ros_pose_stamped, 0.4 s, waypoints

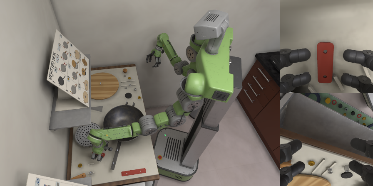R 416 -404 128, 23 32 -92, -82 58 0, 66, tips 18 -41 142, 18 41 143, -18 41 142, -18 -41 143. L 533 461 52, 0 0 -100, 5 100 0, 40, tips 18 28 131, 18 -28 130, -18 -29 130, -18 29 130. Base. Camera 170 883 1327, 16 -61 -78, -96 -29 2
right_pose: {position: {x: 0.4161, y: -0.4044, z: 0.1278}, orientation: {x: -0.450, y: 0.870, z: 0.094, w: 0.179}}
right_gripper: {position: 0.0661}
right_thumb: {thumb_x: 0.0185, thumb_y: -0.0409, thumb_z: 0.1423}
right_index: {index_x: 0.0184, index_y: 0.0412, index_z: 0.1427}
right_middle: {middle_x: -0.0184, middle_y: 0.0413, middle_z: 0.1423}
right_ring: {ring_x: -0.0184, ring_y: -0.0411, ring_z: 0.1426}
left_pose: {position: {x: 0.5333, y: 0.4609, z: 0.0516}, orientation: {x: 0.024, y: 1.000, z: -0.001, w: 0.001}}
left_gripper: {position: 0.0400}
left_thumb: {thumb_x: 0.0183, thumb_y: 0.0282, thumb_z: 0.1308}
left_index: {index_x: 0.0184, index_y: -0.0278, index_z: 0.1303}
left_middle: {middle_x: -0.0184, middle_y: -0.0286, middle_z: 0.1303}
left_ring: {ring_x: -0.0184, ring_y: 0.0287, ring_z: 0.1302}
base: {forward: 0.0000, left: 0.0000, turn_left: 0.000}

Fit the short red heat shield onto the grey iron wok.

right_pose: {position: {x: 0.4161, y: -0.4046, z: 0.1277}, orientation: {x: -0.450, y: 0.870, z: 0.094, w: 0.178}}
right_gripper: {position: 0.0660}
right_thumb: {thumb_x: 0.0184, thumb_y: -0.0409, thumb_z: 0.1422}
right_index: {index_x: 0.0184, index_y: 0.0411, index_z: 0.1428}
right_middle: {middle_x: -0.0184, middle_y: 0.0415, middle_z: 0.1431}
right_ring: {ring_x: -0.0184, ring_y: -0.0406, ring_z: 0.1421}
left_pose: {position: {x: 0.5408, y: 0.4585, z: 0.0097}, orientation: {x: 0.019, y: 1.000, z: -0.001, w: 0.000}}
left_gripper: {position: 0.0404}
left_thumb: {thumb_x: 0.0183, thumb_y: 0.0281, thumb_z: 0.1308}
left_index: {index_x: 0.0184, index_y: -0.0278, index_z: 0.1301}
left_middle: {middle_x: -0.0184, middle_y: -0.0288, middle_z: 0.1303}
left_ring: {ring_x: -0.0184, ring_y: 0.0282, ring_z: 0.1302}
base: {forward: -0.0001, left: -0.0001, turn_left: 0.000}
